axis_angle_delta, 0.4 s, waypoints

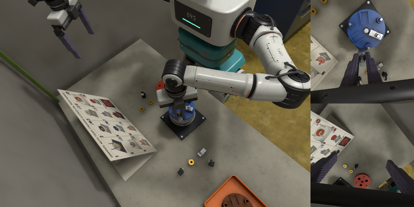R 541 -225 362, 0 0 -100, -82 -58 0, 128. L 445 215 181, 1 0 -100, -85 53 0, 17. Base. Camera 654 481 866, -22 -47 -86, -74 65 -16

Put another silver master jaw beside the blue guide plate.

right position: 0.0 0.0 0.0
left position: -6.0 -6.0 0.0; rotation: -0.29 0.83 -0.48 0.6; gripper: 0.0
